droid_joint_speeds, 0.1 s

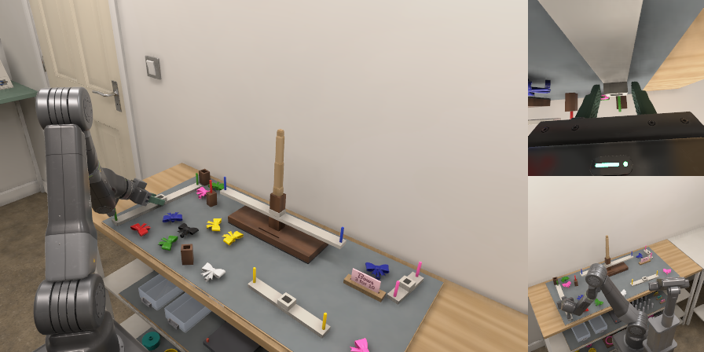R joints -49 41 108 -98 40 -41, 522 325 35, 79 -7 -61, 8 100 0, 46. Torso joints 336. Base. Camera -161 -703 773, 69 55 -48, 63 -78 2

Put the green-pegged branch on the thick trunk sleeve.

[0.04, 0.05, -0.04, -0.06, -0.02, 0.03, 0.58, 0.000, 0.000, 0.000, 0.00]
